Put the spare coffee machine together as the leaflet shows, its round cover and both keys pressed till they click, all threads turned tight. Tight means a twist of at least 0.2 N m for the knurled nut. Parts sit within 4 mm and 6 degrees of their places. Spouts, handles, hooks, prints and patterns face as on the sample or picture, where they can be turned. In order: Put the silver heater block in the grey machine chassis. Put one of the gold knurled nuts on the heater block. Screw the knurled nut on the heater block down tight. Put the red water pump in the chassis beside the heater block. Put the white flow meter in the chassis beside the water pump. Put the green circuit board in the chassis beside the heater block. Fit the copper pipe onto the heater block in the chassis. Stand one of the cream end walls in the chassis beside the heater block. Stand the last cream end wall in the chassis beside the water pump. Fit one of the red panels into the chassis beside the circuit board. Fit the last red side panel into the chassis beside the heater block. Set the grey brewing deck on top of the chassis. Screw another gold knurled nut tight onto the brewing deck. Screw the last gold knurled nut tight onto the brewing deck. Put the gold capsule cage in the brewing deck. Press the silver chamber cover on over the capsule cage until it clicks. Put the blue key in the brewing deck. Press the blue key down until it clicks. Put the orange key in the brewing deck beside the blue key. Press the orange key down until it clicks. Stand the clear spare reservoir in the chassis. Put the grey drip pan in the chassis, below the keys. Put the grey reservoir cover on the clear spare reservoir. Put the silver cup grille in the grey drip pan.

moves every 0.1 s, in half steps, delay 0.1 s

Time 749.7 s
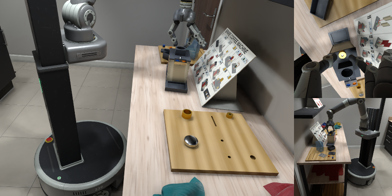C534 R555590520504600498591495458036t500470676i530621660m500528678r470625657e464481541

R492420478498502504500
R477436443495502510500
R464464407492504515500
R461492388490508516500e515498484
R466510384492510515500e531508489
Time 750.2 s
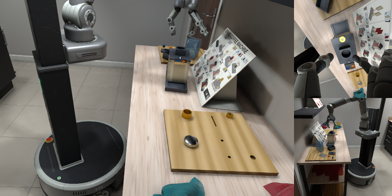C534 R550574508499600494590499456058t500459676i530621660m500540678r470625657e459476533

R481524384495516512500e552518490
R499534382499522508500e573528487
R514542385502526506500
R524548387504530502500
R532550390506534498500
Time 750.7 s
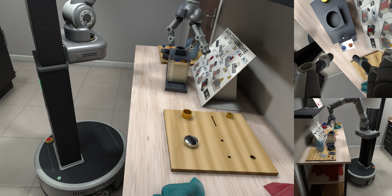C534 R547581475487599494581507441059t500458676i530621660m500540678r470625657e475482528

R537552394506534495500
R543554397505536493500
R546554400506536492500e580564436
R546556400506536489500
R546556400505538490500
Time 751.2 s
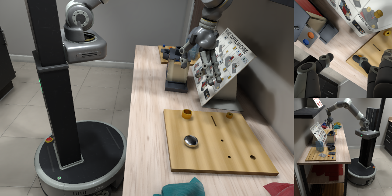C534 R558596446489599504557510418059t500458676i530621660m500540678r470625657e501498512

R546554400505538490500
R547554401505538488500
R548556403502538487500
R552554405501538489500
R560554411498540489500e524584424
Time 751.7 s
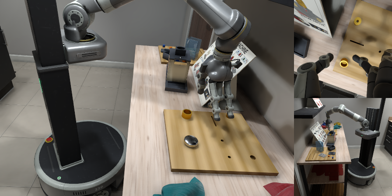C534 R570612418499599512525512404059t500458676i530621660m500540678r470625657e515518487

R569548424495542488500e518584442
R582524479488536495500
R588498535481526503500
R583480574481514509500
R562476581484506509500
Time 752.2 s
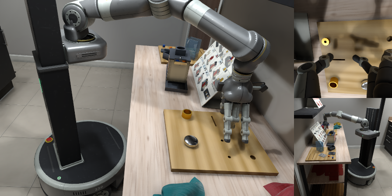C534 R590622406505600504491505401059t500458676i530621660m500540678r470625657e521538476

R537490558490502506500
R520504535493500504500
hold
R504502505500500500500
hold
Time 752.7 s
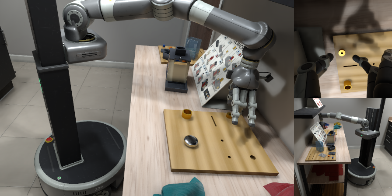C534 R599620419499600495488495401059t500458676i530621660m500540678r470625657e523541485

hold
hold
hold
hold
R498510501t500505500i500503497m500496500
R497520503t500512500m500488500
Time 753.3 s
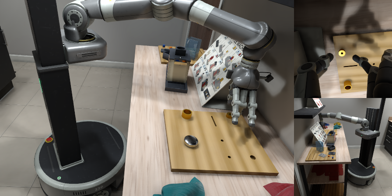C534 R599620419499600495488495401059t500458676i530621660m500540678r470625657e523541484

R498528501t500512500
R500528500t500513500m500488500
R499526498t500513500m500488500
R498520501t500511500m500488500
R498510501t500506498i500503497m500492498r500498502
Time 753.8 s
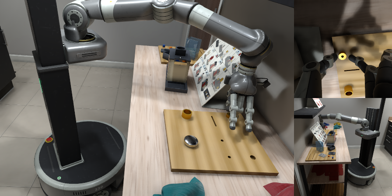C534 R599627420499600495488495401030t500473676i530620661m500526678r470625657e524544485

Rt500513495i500500499m500481492r500494505
Rt500520491i500497503m500470485r500493506
Rt500523491i500494504m500468485r500493506
Rt500522491i500494504r500492506
Ri500494505r500492506
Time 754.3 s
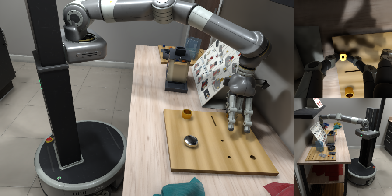C534 R599628420499600496488496401020t500478675i530616665m500520677r470619662e524544485

Ri500492505r500492506
Ri500492505r500492505
Ri500493504r500492505
Ri500493504r500495503
Ri500494503r500494503
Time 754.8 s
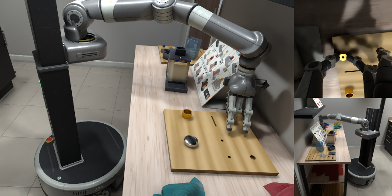C534 R599628420499600496488496401019t500478675i530605672m500520677r470607671e524544485

hold
Ri500496502
R493490495500498503500i500496502r500495502
R481478487501494504500
R457468474502488509500r500495502e495480494
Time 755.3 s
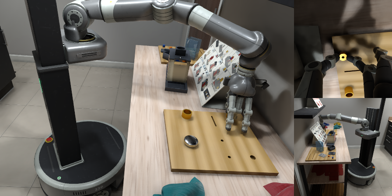C534 R598627419499600496489495401019t500478675i530598675m500520677r470600674e524544485

R430462465502480514500e493472498
R413454482500468516500
R408446510500460513500
R420442548498460507500
R435446575495460504500
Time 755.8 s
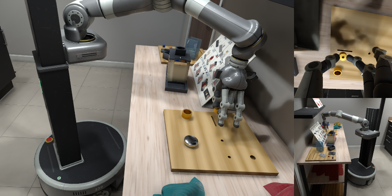C534 R579616415490599495513496401019t500478675i530596676m500520677r470595676e521531491

R447448591496460501500e454414609
R452446600497462497500e439414603
R456446605499462496500e425412594
R459448609499462496500
R461450611500462494500
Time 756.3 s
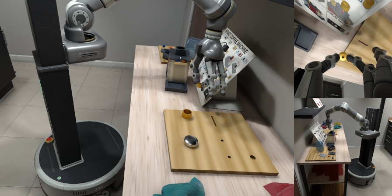C534 R564601439496599489548492413019t500478675i530596676m500520677r470595676e505505519

R461452611502460493500
R462452609502458493500
R465456609503454495500e391436523
R470466606506446500500
R476478598507440505500
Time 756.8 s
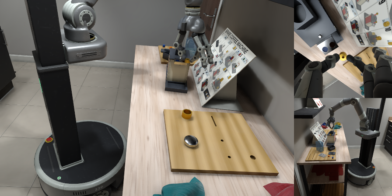C534 R554588469509599490578487439019t500478675i530596676m500520677r470595676e475483532

R490494574507440508500
R502510551505446509500
R506520532504462507500
R503524516502478506500
R500516506503490503500
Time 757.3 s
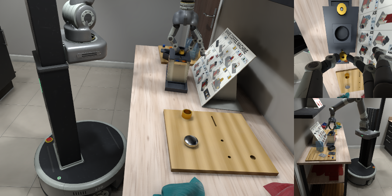C534 R551588488506600498599494484019t500478675i530596676m500520677r470595676e466477527

R500506503
hold
hold
hold
hold
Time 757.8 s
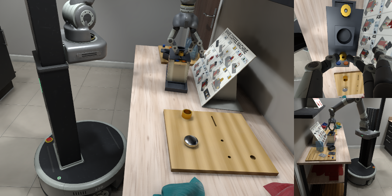C534 R551590488504600500599496488019t500478675i530596676m500520677r470595676e468477527

hold
R500502500
R500508500
R500510500
R500510500
R502510499
R502514499
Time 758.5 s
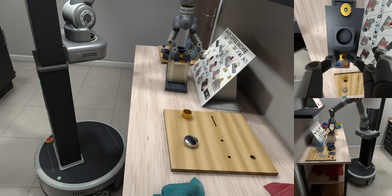C534 R551592489504600500599496488019t500478675i530596676m500520677r470595676e469478527

R500500500
hold
R500496500
hold
hold
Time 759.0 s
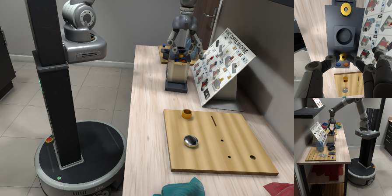C534 R551592488504600500599496488019t500478675i530596676m500520677r470595676e469478527

hold
R500494500t500519492i500498500m500472487r500499501
R500492500500502500500t500513495i500497501m500480492r500497501
R499494498t500509497i500497501m500486495
Ri500499500
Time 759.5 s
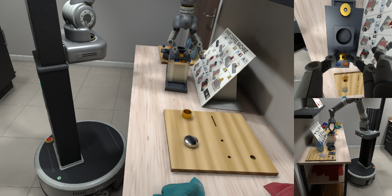C534 R551591488504600500599496488019t500478675i530594677m500521677r470595676e468478527

Rr500501500
Ri500501500
hold
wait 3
R500502500
R500506500
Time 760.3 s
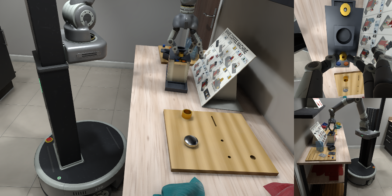C534 R551591488504600500599496487020t500478675i530594677m500521677r470594677e468478527

R500510500
R500510500
R499510498
R499508498
R498504501t500510496i500501499m500484494r500501499
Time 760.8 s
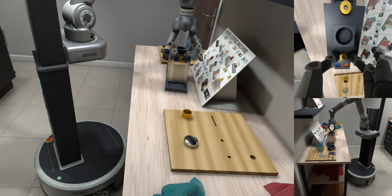C534 R551594488504600500599496487020t500478675i530594677m500521677r470594677e470478527

Rt500513496m500480493
Rt500515495m500477491
Rt500517494m500473489
R500500500t500517493m500472488
Rt500517493
hold
hold
R500500500
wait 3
Rt500512495m500480492
Rt500504499m500494498
Rt500499500m500501500
R504502502500500506500t500499500m500501500
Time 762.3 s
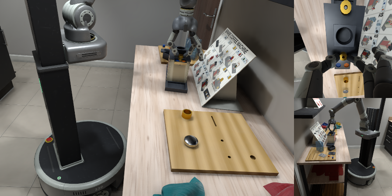C534 R551594488504600500599496487020t500478675i530595676m500522677r470595676e470478527

R505504503501500510500t500499500
hold
hold
Rm500499500
Rt500502499
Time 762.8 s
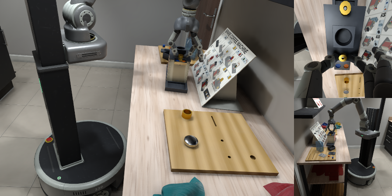C534 R551594488500600500599500487024t500475676i530595676m500523677r470595676e473480528

hold
hold
Rt500502499
hold
Rt500503499
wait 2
R511500485m500499500
R520500477
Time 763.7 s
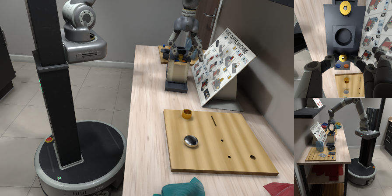C534 R551594488500600500599500487024t500476675i530595676m500523678r470595676e473480528

R521500506t500505499
R514500544t500508498
R488500547
R466500519t500510497
R466498473t500502499i500508496m500501500r500508496
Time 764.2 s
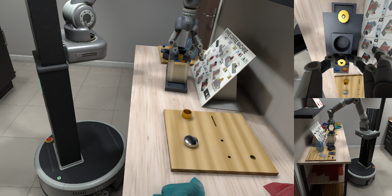C534 R551594493500600500599500487021t500478675i530595676m500522677r470595676e473481529

R488498450t500497501i500516491r500519490
R515502456t500495502i500516491
R535502483i500512493m500493498
R534500521i500507496r500504497
R516500547t500501499m500499500e497508527
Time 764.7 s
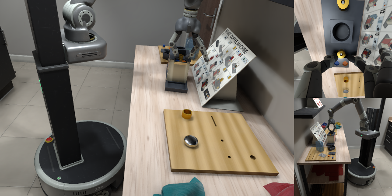C534 R553594486499600500599501487029t500471677i530612667m500523677r470613666e474480526

R488502545t500505498r500501499
R466500519t500507498
R468498475t500503499i500503497m500501500r500504497
R487500451t500501500i500506495r500507495
R516504457m500495499
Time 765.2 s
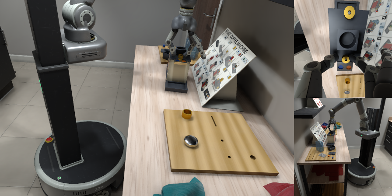C534 R549594489501600500599499488032t500475675i530615664m500530679r470615664e470479528

R537502484m500492498
R534498521i500502498m500497500r500501499
R518498548
R488500545t500509497i500503498m500493498r500503497
R466500519t500515495i500498502m500483494r500498502
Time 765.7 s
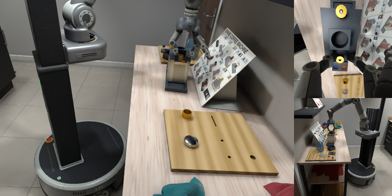C534 R553594491500600500599500487028t500471677i530620660m500522678r470621660e474481529

R466500476t500502500i500503497m500502501r500504497e481488493
R485500449t500498501m500506502
R512502447m500505501
R536500477
R534500524i500501500m500499499
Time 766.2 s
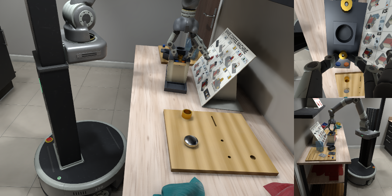C534 R551594485500600500599500487028t500474676i530624657m500525679r470623659e473480527

R517500554i500500501m500499500
R490502546t500507499i500500501r500502498
R465500514t500507499m500499500
R465498475t500503500
R487498451t500501500r500503497
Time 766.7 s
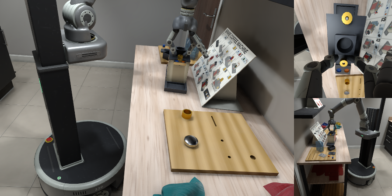C534 R549594492500600500599500487027t500474676i530625657m500524678r470623659e470479529

R518502460t500499500
R538502486m500495499
R534500524
R518500551m500499500e497506527
R488502545t500507498e476494521
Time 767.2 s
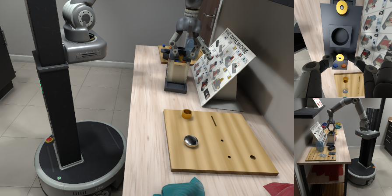C534 R554594488499600500599501487033t500468677i530624657m500524678r470623659e475481527

R465500517t500508498
R465498475t500503499
R487498451
R519502457t500499500
R538502483
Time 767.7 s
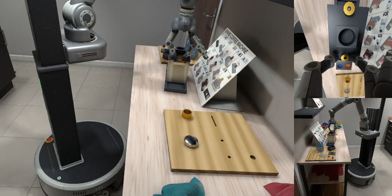C534 R549594486500600500599500487029t500475675i530624657m500527679r470623659e470479527

R532500525m500498499
R516500552
R490500546t500507499
R466500516t500507499
R466500476t500503500
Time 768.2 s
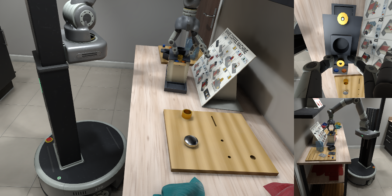C534 R552594493500600500599500487027t500473676i530624657m500523678r470623659e473481529

R487498451t500501500e505496485
R517500459t500499500m500499500e527512495
R537502484m500496499
R534500524
R518500551t500503499
